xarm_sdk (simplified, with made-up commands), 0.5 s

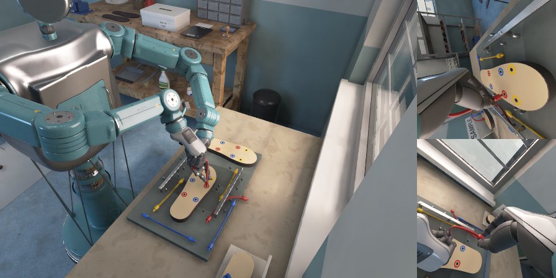R 555 13 199, -1 0 -100, 97 -26 -1, 1, tips 15 36 125, 16 58 126, 7 45 63. L 568 72 86, 67 -29 -69, 50 86 12, 0, tips 16 -37 126, 16 -54 126, 6 -45 64. Base. Camera 841 -498 817, -32 68 -65, 89 45 3
right.set_servo_cartesian([555.4, 12.6, 198.8, -179.7, -0.1, 75.0])
right.set_gripper_position(5)
right.move_thumb(15.3, 35.8, 124.6)
right.move_index(16.0, 58.1, 125.9)
right.move_middle(6.8, 44.6, 62.9)
left.set_servo_cartesian([567.5, 72.2, 85.5, 169.9, 45.8, 142.6])
left.set_gripper_position(0)
left.move_thumb(15.6, -37.4, 126.0)
left.move_index(16.2, -53.8, 126.2)
left.move_middle(6.5, -44.6, 64.2)
base.move(0.0, 0.0, 0.0)

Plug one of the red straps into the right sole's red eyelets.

right.set_servo_cartesian([555.3, 12.5, 198.9, -179.7, -0.1, 75.0])
right.set_gripper_position(0)
right.move_thumb(16.1, 45.9, 121.7)
right.move_index(17.6, 48.6, 122.6)
right.move_middle(6.8, 44.6, 63.7)
left.set_servo_cartesian([566.9, 70.6, 82.6, 168.3, 47.1, 141.4])
left.move_thumb(15.6, -51.9, 121.5)
left.move_index(17.8, -42.9, 122.8)
left.move_middle(6.4, -44.6, 63.8)
base.move(0.0, -0.1, 0.0)
